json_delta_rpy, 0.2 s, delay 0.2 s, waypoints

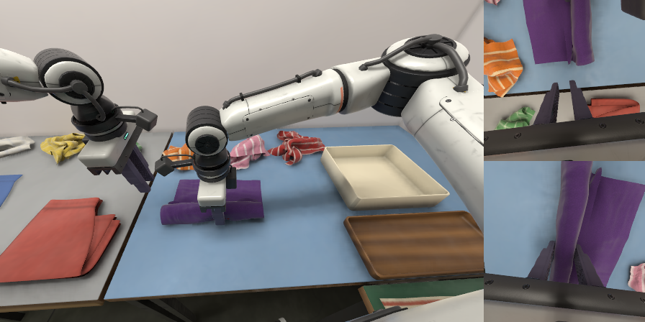R 409 -33 21, 6 -1 -100, 97 -22 6, 39. L 493 135 94, 12 -2 -99, -97 20 -12, 23. Base. Head -15 42. Camera 151 -22 427, 72 -19 -67, -26 -97 0

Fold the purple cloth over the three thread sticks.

{"right": {"position": {"x": 0.0, "y": 0.4, "z": 13.3}, "rotation": {"roll": 1.1, "pitch": 5.7, "yaw": 0.3}, "grip": 0.27}, "left": {"position": {"x": -21.2, "y": 0.8, "z": 4.6}, "rotation": {"roll": -1.1, "pitch": -6.5, "yaw": -0.9}, "grip": 0.61}, "head": {"pan": -0.9, "tilt": 0.0}}
